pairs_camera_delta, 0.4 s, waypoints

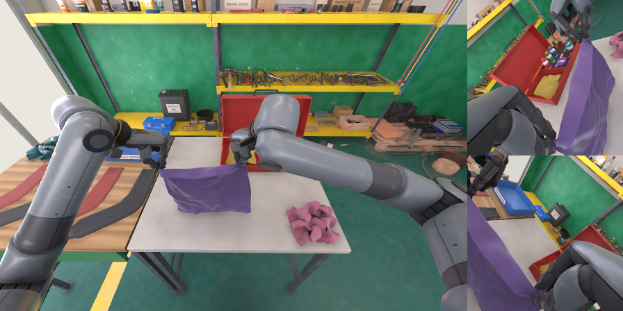R 22 16 522, 0 74 67, -44 -60 67, 0, tips 18 37 123, 24 52 125, 6 51 124, -14 43 56. L -217 26 517, -1 74 67, -63 51 -58, 0, tips 15 -35 123, 24 -48 124, 6 -45 122, -14 -43 56. Base. Head 0 42. Camera 1463, 0 -74 -67

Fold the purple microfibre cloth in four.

R: position x=-21 y=-1 z=-4 rotation rx=+0.0 ry=-0.9 rz=-0.9 thumb thumb_x=+5 thumb_y=+35 thumb_z=-18 index index_x=-2 index_y=-20 index_z=-9 middle middle_x=+0 middle_y=-16 middle_z=-10 ring ring_x=+0 ring_y=-1 ring_z=+0 | L: position x=-20 y=-2 z=-3 rotation rx=+0.1 ry=+0.3 rz=+0.3 thumb thumb_x=+6 thumb_y=-36 thumb_z=-17 index index_x=-2 index_y=+20 index_z=-9 middle middle_x=+0 middle_y=+13 middle_z=-9 ring ring_x=+0 ring_y=+0 ring_z=+0 | base forward=+0 left=+0 turn_left=+0.0 | head pan=-0.1 tilt=+0.0
